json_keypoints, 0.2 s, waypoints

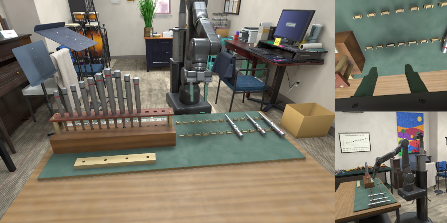R 490 -111 179, 38 -7 -92, 17 99 -1, 50. Base. Camera 1214 -416 541, -85 19 -48, 22 98 0
{"arm": {"points": [444.3, -102.5, 289.7, 484.3, -146.1, 179.6, 496.1, -76.7, 178.9]}, "base": [0.0, 0.0, 0.000]}

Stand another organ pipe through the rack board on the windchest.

{"arm": {"points": [494.0, -9.2, 278.4, 507.7, -36.9, 159.8, 515.2, 12.3, 159.6]}, "base": [0.0, -0.2, 0.000]}
